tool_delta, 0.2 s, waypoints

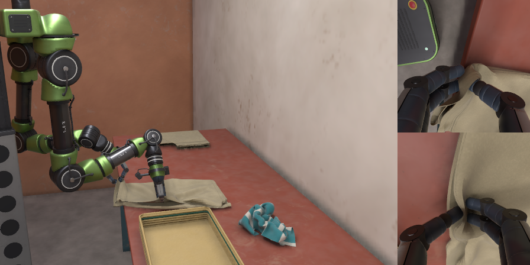R -148 699 1483, 11 99 10, -17 -8 98, 2, tips 0 -9 143, 12 11 145, -12 9 145. L -349 695 1654, 19 98 -1, 91 -17 38, 0, tips 0 5 142, 12 -8 145, -12 -8 145. Base. Camera 1539, 0 28 96, 100 0 0

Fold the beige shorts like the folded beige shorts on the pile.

R499499494500500500498t500516492i500486494m500487494 L500500500500500500501t500487493i500512494m500514494 B500500500
